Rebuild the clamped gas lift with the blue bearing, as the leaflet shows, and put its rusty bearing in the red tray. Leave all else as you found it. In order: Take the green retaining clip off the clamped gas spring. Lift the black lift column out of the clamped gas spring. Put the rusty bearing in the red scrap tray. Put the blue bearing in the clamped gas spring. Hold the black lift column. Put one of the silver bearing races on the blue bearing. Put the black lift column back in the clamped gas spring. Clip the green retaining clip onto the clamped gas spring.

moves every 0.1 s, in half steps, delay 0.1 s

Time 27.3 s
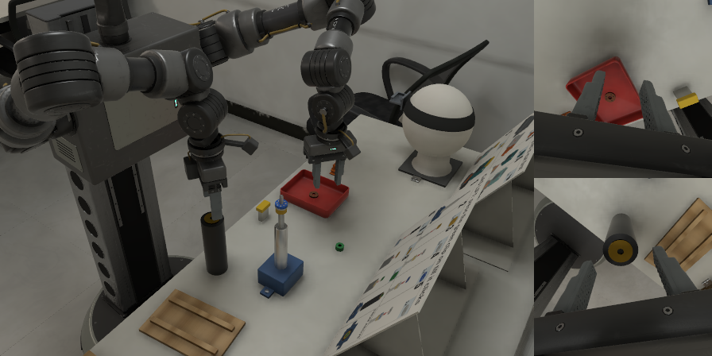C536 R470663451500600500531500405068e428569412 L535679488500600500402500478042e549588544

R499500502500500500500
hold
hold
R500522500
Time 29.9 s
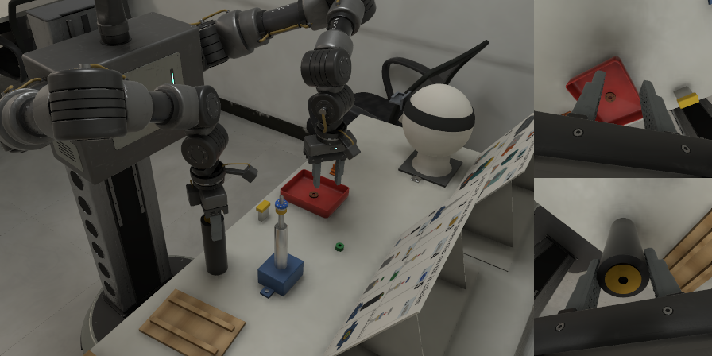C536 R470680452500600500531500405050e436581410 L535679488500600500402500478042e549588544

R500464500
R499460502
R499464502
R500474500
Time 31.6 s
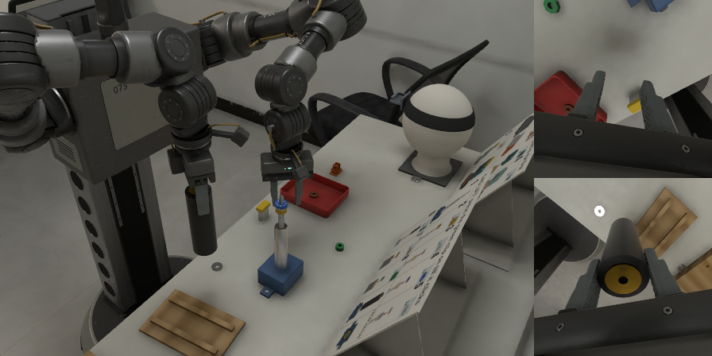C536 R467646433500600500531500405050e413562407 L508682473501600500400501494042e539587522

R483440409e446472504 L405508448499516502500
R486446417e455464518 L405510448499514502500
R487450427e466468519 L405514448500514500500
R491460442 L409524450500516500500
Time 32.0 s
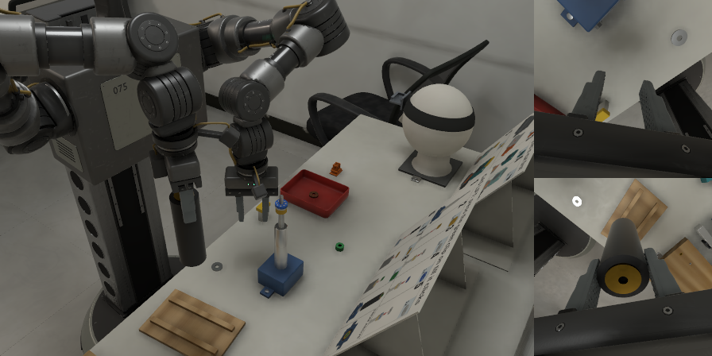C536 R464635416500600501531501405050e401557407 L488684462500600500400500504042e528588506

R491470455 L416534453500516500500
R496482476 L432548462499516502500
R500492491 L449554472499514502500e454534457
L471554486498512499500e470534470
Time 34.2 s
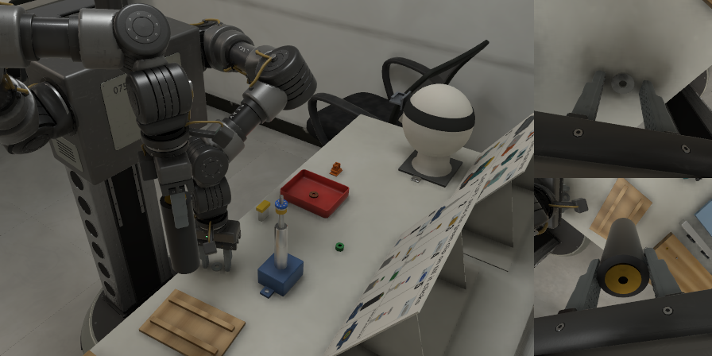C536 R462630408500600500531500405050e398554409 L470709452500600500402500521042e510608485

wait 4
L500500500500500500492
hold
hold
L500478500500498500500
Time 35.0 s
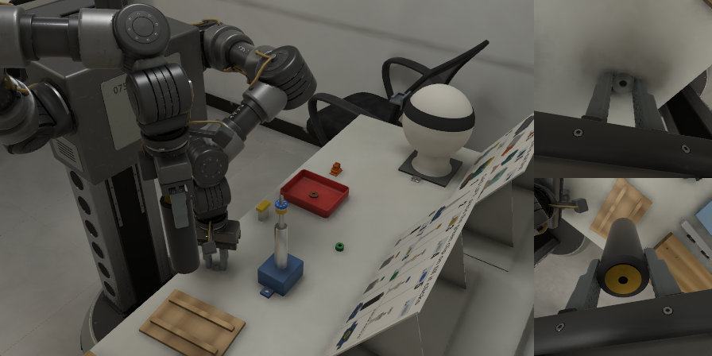C536 R462630408500600500531500405050e398554409 L469709452500600500402500521025e510608485

L502452501500494500500
L504420500500490500500e504438518
L507402499500486500500e506428523
L513388496500484500500e507420530
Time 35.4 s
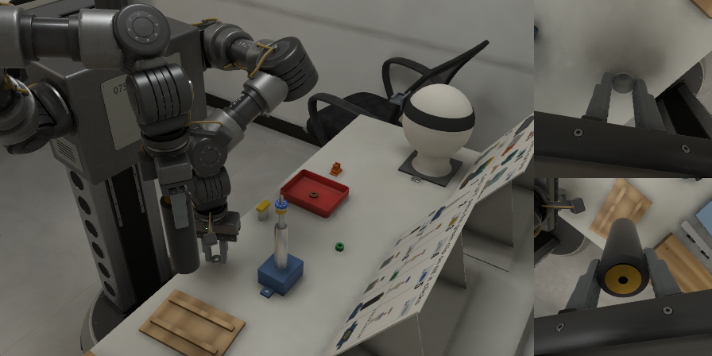C536 R462630408500600500531500405050e398554409 L470701452500600500401500517025e510602487

L522386496500484500500e507422535
L533390492500484500500
L541392489500484500500
L549398487502486501500
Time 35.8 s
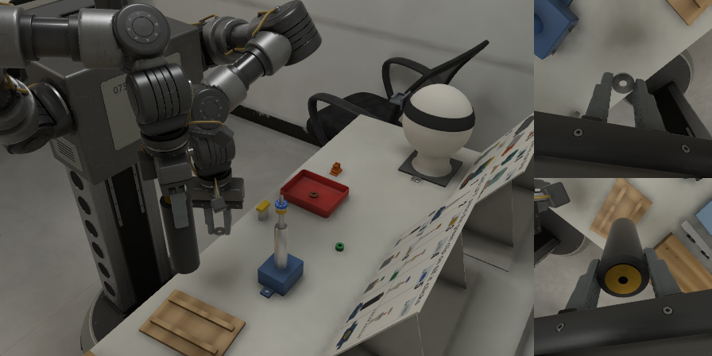C536 R462630408500600500531500405050e398554409 L474678450500600500400500506025e512586494

L558400487502486501500
L566408484500484500500e496442536
L572412482500484500500e482434536
L572418480501484498500e474442530
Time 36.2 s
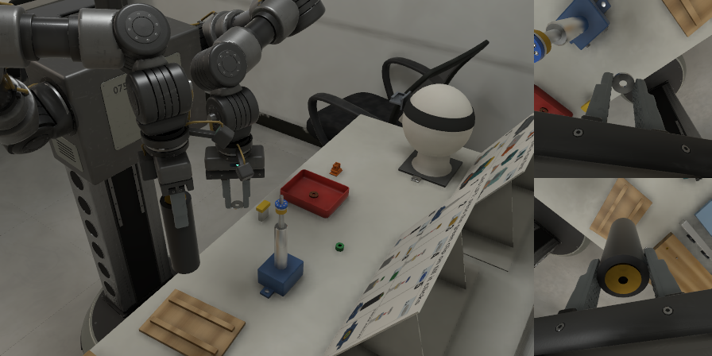C536 R462630408500600500531500405050e398554409 L485658447499600500400499495025e513574502

L570426481499484497500e478460518
L564446483498484499500e481474511
L556468486500486500500e482480504
L541498489500488500500e490496497
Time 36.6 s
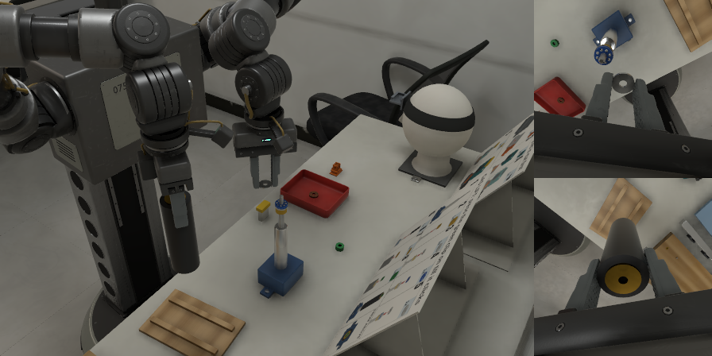C536 R462630408500600500531500405050e398554409 L500643443500600500401500484025e509565506

L523520494501492498500
L510524498
L504512500498498499500
hold
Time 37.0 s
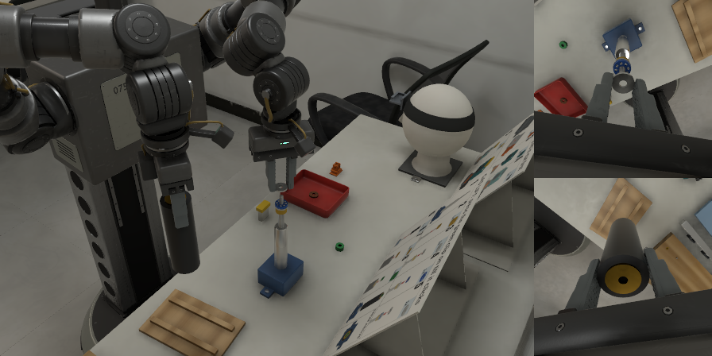C536 R462630408500600500531500405050e398554409 L506645442500600501402500478025e509566506

L499498502
hold
hold
L500510500
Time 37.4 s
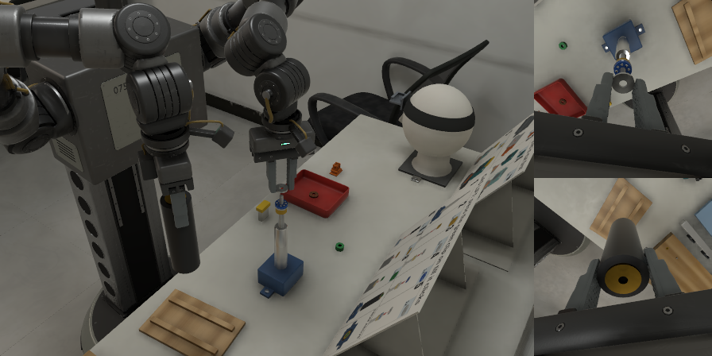C536 R462630408500600500531500405050e398554409 L506645442500600500403500478025e509566506

L499520502
L499524502502500501500
L499520502
L500518500
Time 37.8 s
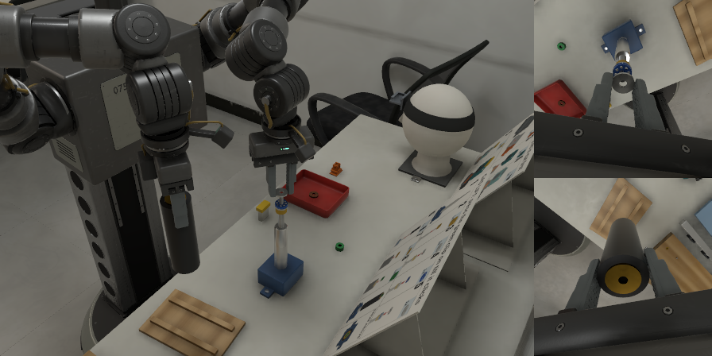C536 R462630408500600500531500405050e398554409 L506648442500600500402500478025e510567505

L499520502
L500516500
L500512500
L500510500
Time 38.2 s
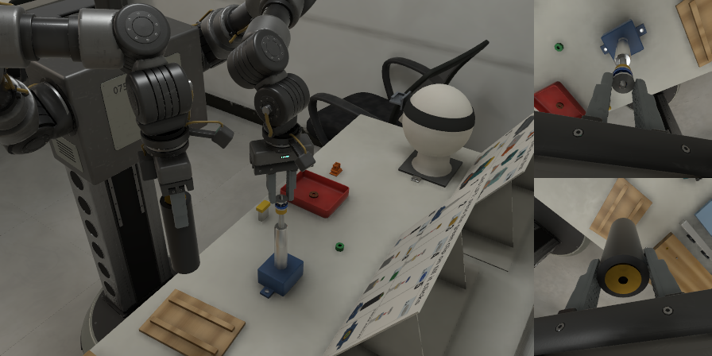C536 R462630408500600500531500405050e398554409 L506652442500600501402500478025e512570504

L499510502
hold
hold
hold
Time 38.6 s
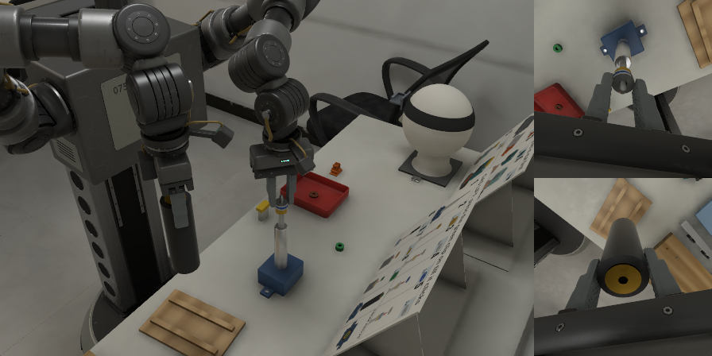C536 R462630408500600500531500405050e398554409 L506654442500600500403500478025e512571504

hold
L500500500500500500517
hold
hold
hold
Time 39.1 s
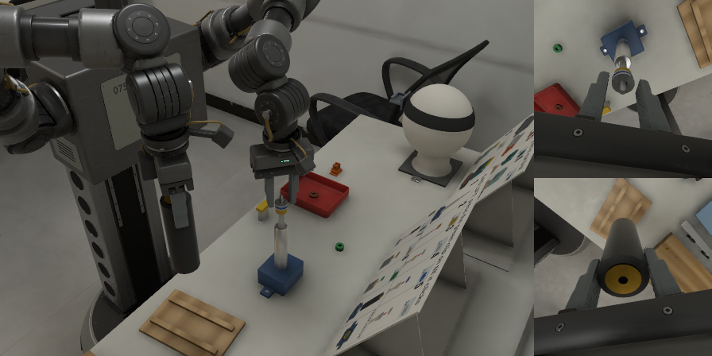C536 R462630408500600500531500405050e398554409 L506654442500600500403500478040e512571504

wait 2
L499478502
R501494503 L499458502
R507482508500504500500 L504442504
R518468518500510500500 L511446510
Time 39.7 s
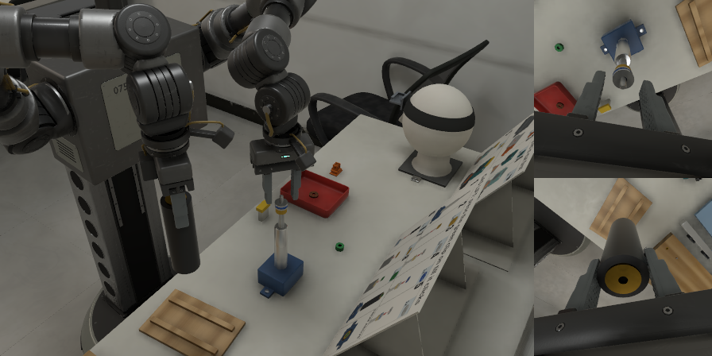C536 R462630408500600500531500405050e398554409 L506650442500600500402500478042e511569505

R541462534500514500500 L532466521
R563466549500518500500e555476555 L551496532e527488531
R579472562499520502500e569476568 L570526544
R583478566497520501500e573486568 L578546550
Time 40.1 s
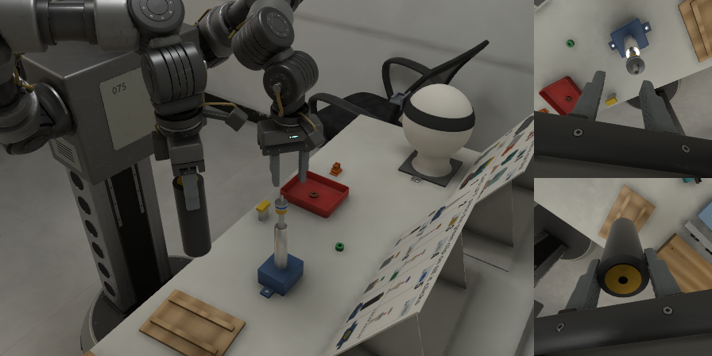C536 R469624414500600501522501403050e405551416 L511643445500600500403500478042e512565509

R585480567498520499500e578500563 L578558550
R582482563501520498500e577506565 L573562546
R579480562501522498500e575506573 L566570542
R578482563500522500500e571506587 L561580539
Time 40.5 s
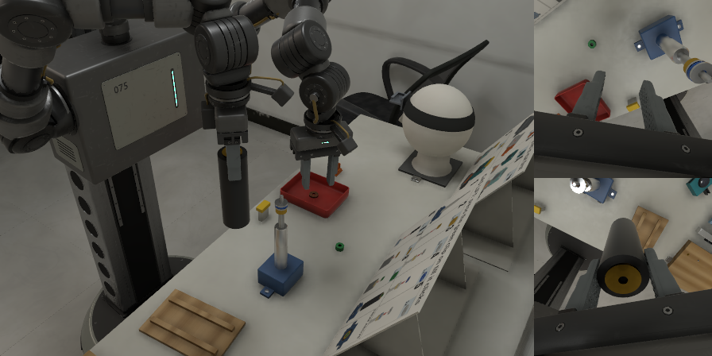C536 R487620427500600500508500400050e421550429 L527654455499600500402500478042e524569517

R572482558498520499500e564508583 L550588534
R562484551498518499500e556514575 L544594529
R548488538498516499500e544518560 L532598521
R534492526500512500500 L522600513e538574499
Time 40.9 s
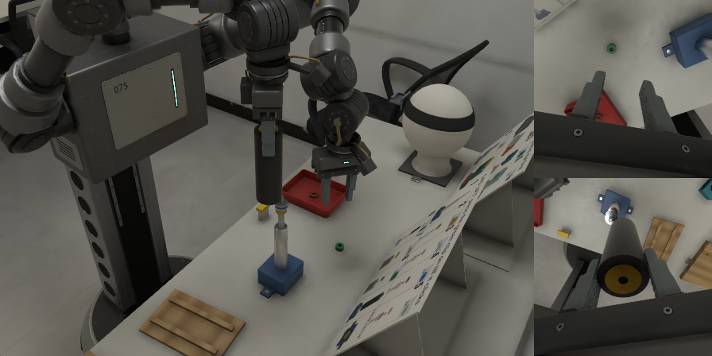C536 R501617439500600500493500400050e435552446 L538671462499600500403499478042e534579520

R518494513 L515592510e534574499
L510584507e525568495
L504568504
L500552500
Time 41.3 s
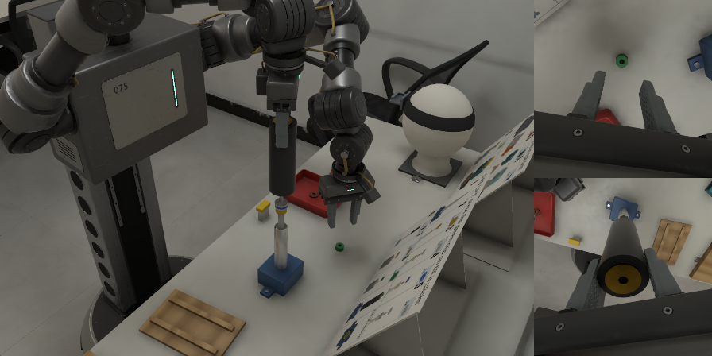C536 R506616442500600500488500401050e440554453 L542691464499600501403499478042e541593520

L500528500
hold
hold
hold
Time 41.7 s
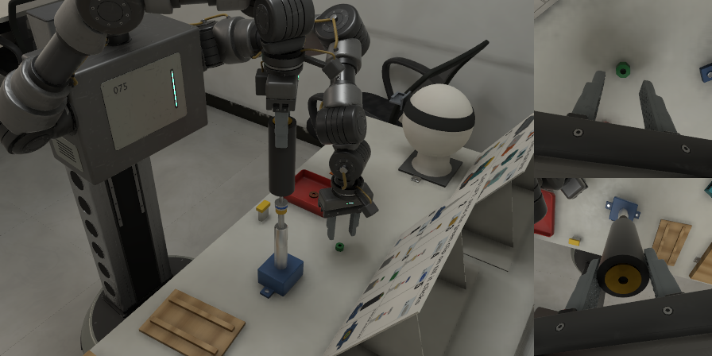C536 R506616442500600500488500401050e440554453 L542698464500600501403500478042e542599519

hold
hold
R500520500500502500500 L498514499
R500544500 L498530499
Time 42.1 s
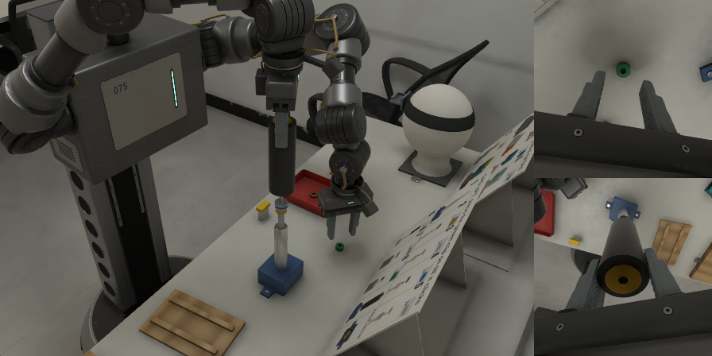C536 R506616442500600500488500401050e440554453 L542698464500600500403500478042e542598519

R498572499 L500542500
R498588499 L500542500
R498600499 L499536502e507534499
R499600502e512544441 L497526501498500499500e508532502
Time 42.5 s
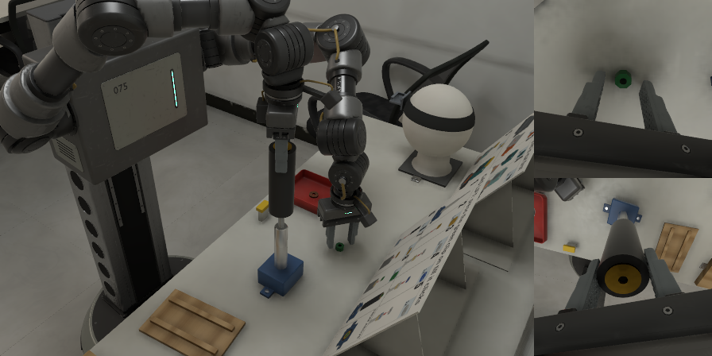C536 R506632442500600499487499401050e441559442 L542706464500600501402500478042e543604517

R497590501e513540453 L499514502
R498576504e513538464
R497560501e511532474
R497546501e508526484
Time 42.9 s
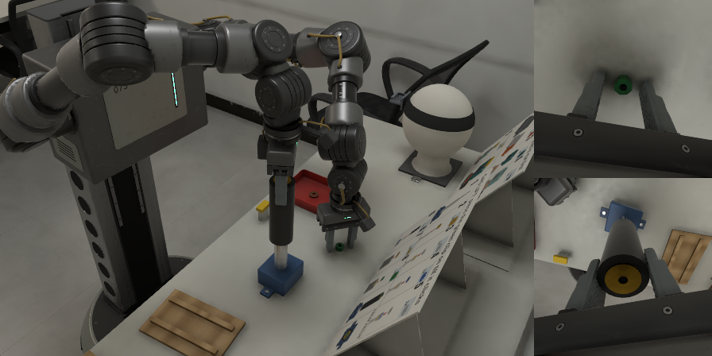C536 R506650442500600500487500401050e444568432 L542709464500600500403500478042e544608518

R499522502e503514490
R499506502e501504498
hold
hold
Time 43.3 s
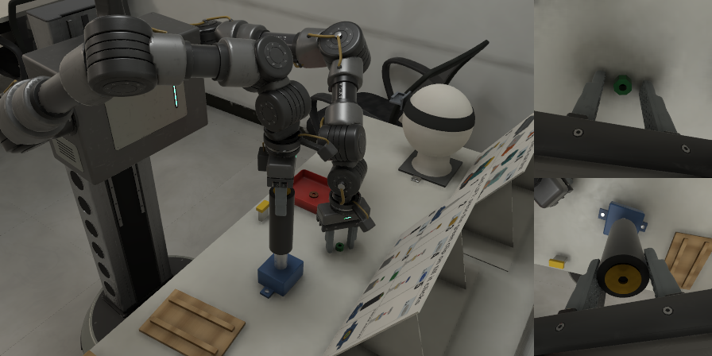C536 R506655442500600500487500401049e445571429 L542709464500600500403500478042e544608518

hold
R499502502 L500500500500500500460
R499506502 L500500500500500500460
R499508502 L500498500500500500460
R499506502 L499498502500500500473
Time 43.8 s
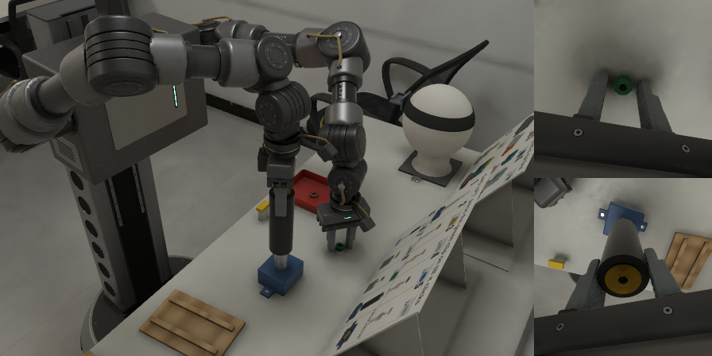C536 R506656442500600500487500401049e445571429 L542709464500600500403500478027e544608518

R499506502
R499506502
R499506502 L500500500
hold
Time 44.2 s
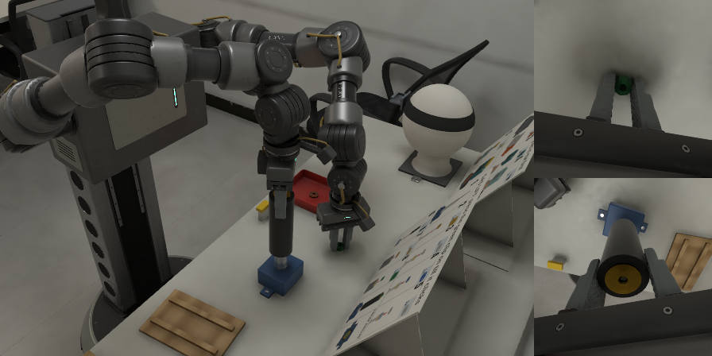C536 R506657442500600500487500401049e445572429 L541709464500600500403500478019e544608518

hold
hold
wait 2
R499504502
R499510502
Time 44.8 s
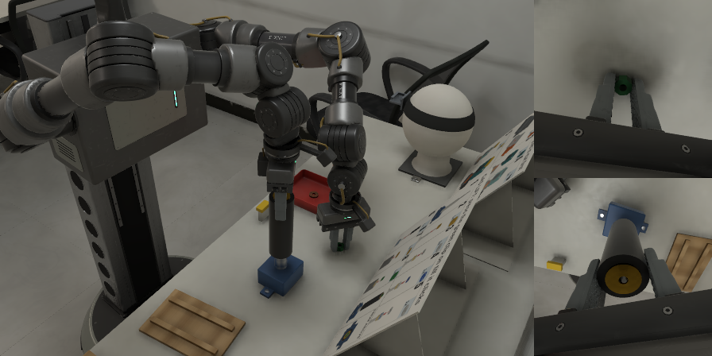C536 R506658442500600500487500401049e445573428 L542709464500600500403500478019e544608518

R499512502
R499508502
R499504502
hold
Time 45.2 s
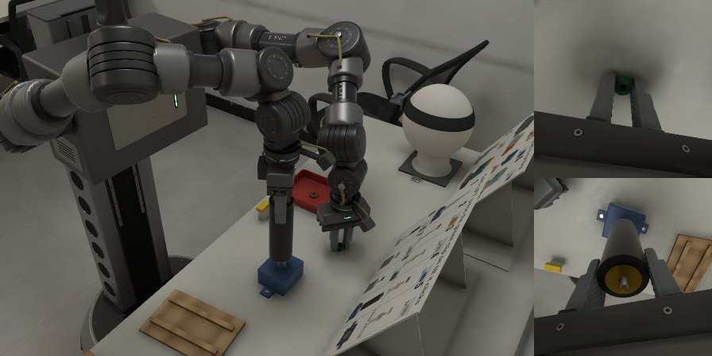C536 R506660442500600500487500401049e446574428 L542709464500600500403500478019e544608518

hold
R499500502500500500519
hold
hold
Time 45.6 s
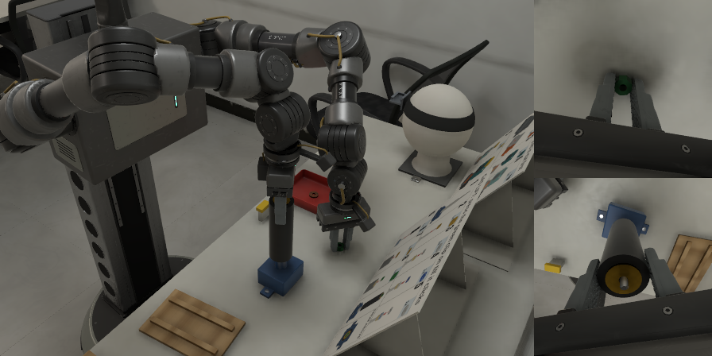C536 R506661442500600500487500401065e446574427 L542709464500600500403500478019e544608518

R500500500
hold
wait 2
R500480500 L498476499
R500458500 L498450499
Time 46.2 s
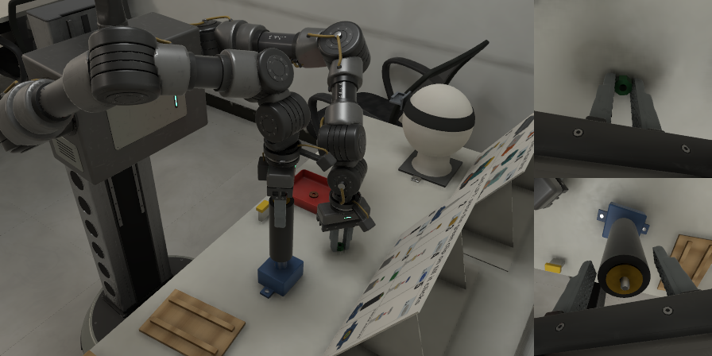C536 R506661442500600500487500401068e446575428 L542709465500600500403500478019e544608518

R500434500 L498418499
R496426500 L496400500
R485432490e473456513 L491386496e481422511
R469450478 L488384492
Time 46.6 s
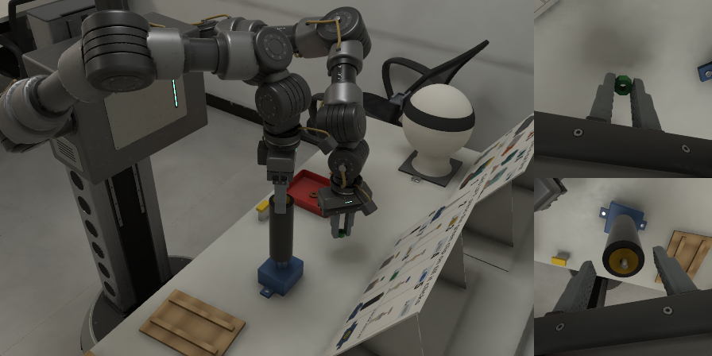C536 R506649442500600500487500401068e444569431 L541695464500600500402500478019e543599521

R445470457 L479386487
R427482441 L473386482
R417492434 L463394475
R413498432e419486435 L453398470e447434480
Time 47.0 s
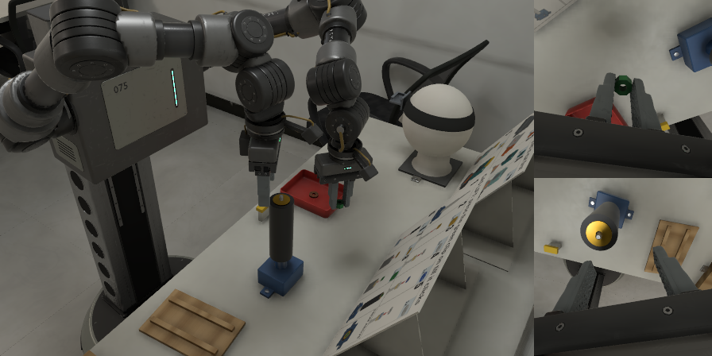C536 R496642435500600500487500401068e434562424 L538671462500600499403500478019e538584522

R415500433e418488441 L440410463e432430470
R414500435e418492445 L429418458e426436465
R420500440e426496452 L419434451
R429500445e432498462 L415446446
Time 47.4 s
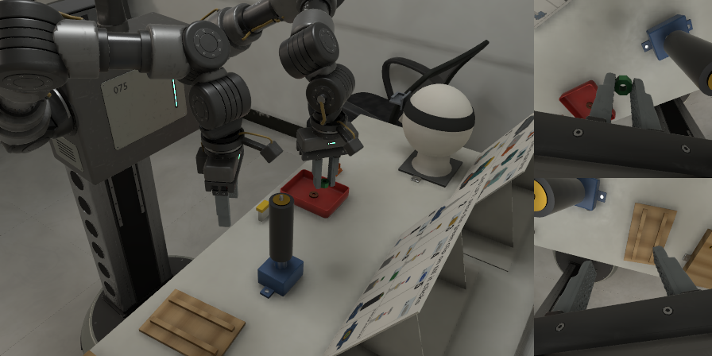C536 R479642421501600500487500401068e417560411 L526652455500600500403500478019e526571517

R445498457 L421460447e427474454
R460500469 L433472455e432478462
R478500482 L449490468
L465508480
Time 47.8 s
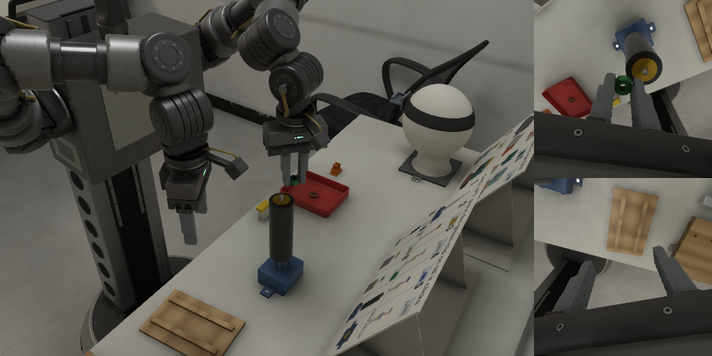C536 R467642412500600500487500401068e405560405 L510643445500600500403500478019e511565508

L483514489
hold
hold
R497498501
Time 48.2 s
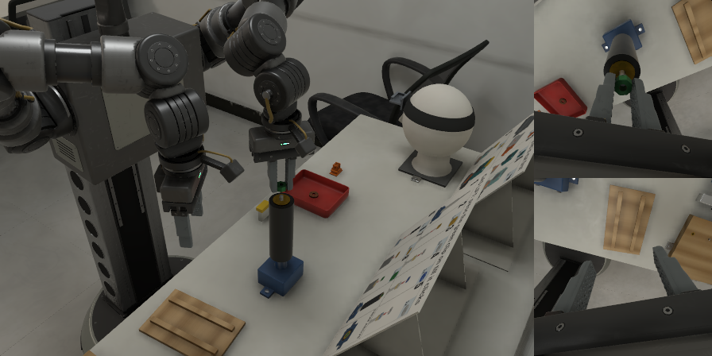C536 R466642411500600500487500401068e404560405 L506645442500600500403500478019e509566505

hold
hold
L502510501
L502520501
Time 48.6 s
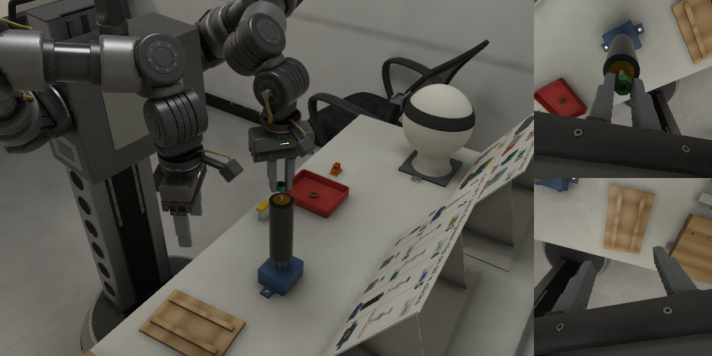C536 R466642411500600500487500401068e404560405 L505645442500600500403500478019e509566506

L500524500
L500520500
L499516502
L499514502
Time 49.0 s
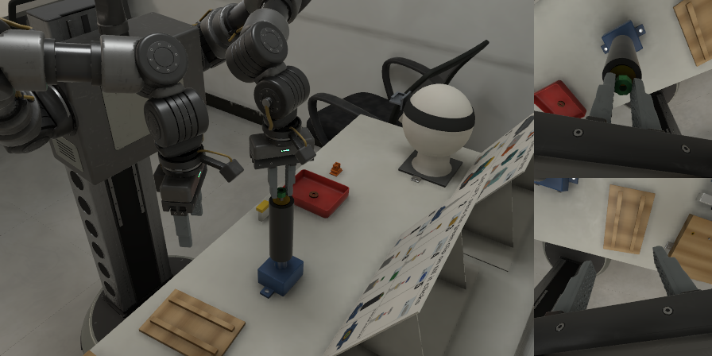C536 R466642411500600500487500401068e404560405 L506649442500600500403500478019e511568505

L500516500
L500518500
L500516500
L500522500
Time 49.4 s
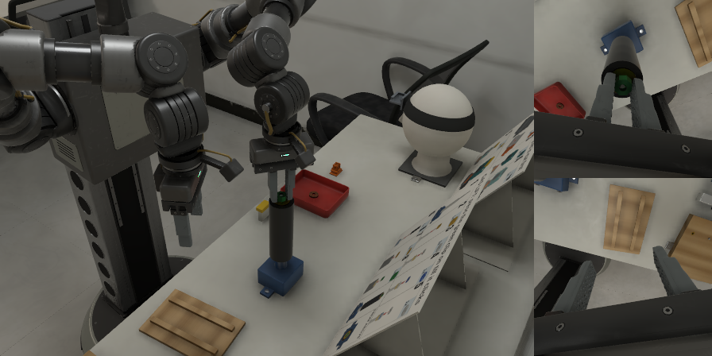C536 R466642411500600500487500401068e404560405 L506651442500600500403500478019e512569504

hold
hold
L499512502
L499504502
L499498502
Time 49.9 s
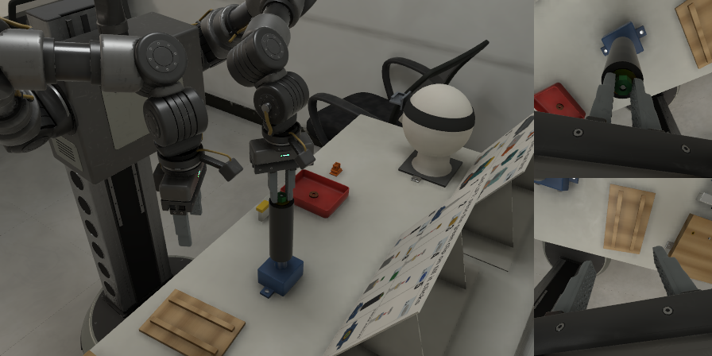C536 R466642411500600500487500401068e404560405 L506651442500600499403500478019e512570505

L499494502
hold
hold
L500494500500500500521
hold
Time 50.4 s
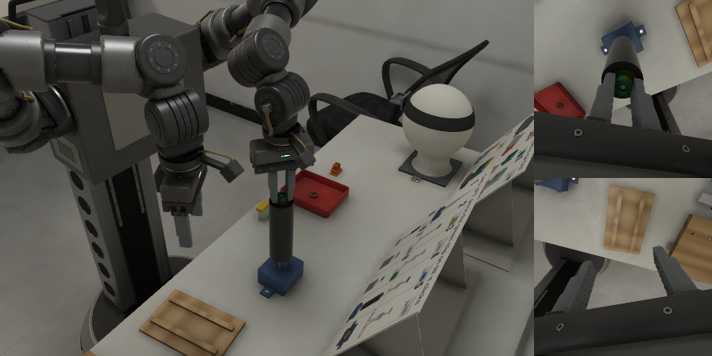C536 R466642411500600500487500401068e404560405 L506651442500600500403500478019e512570505

hold
L499498502
hold
hold
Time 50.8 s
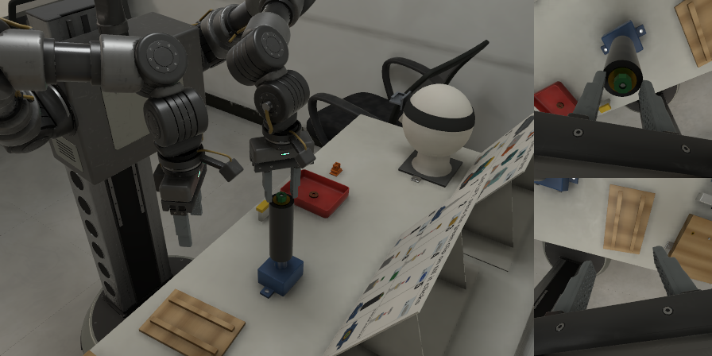C536 R466642411500600500487500401068e404560405 L506650442500600500403500478040e512569505

L500484500
L500464504
L510454521
L523456538e508464542
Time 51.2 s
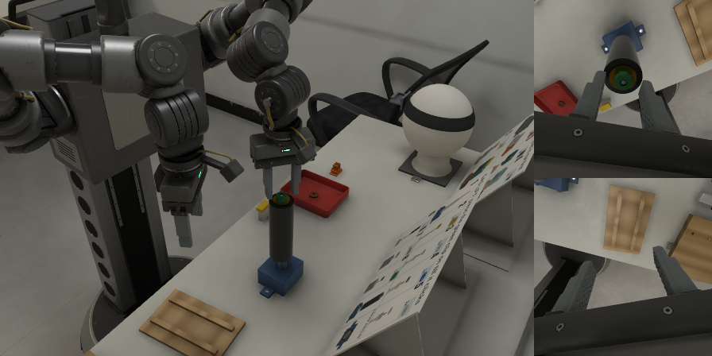C536 R466642411500600500487500401068e404560405 L506647442500600500402500478040e510568505

L539464560
L547470575
L547480575
L542484568
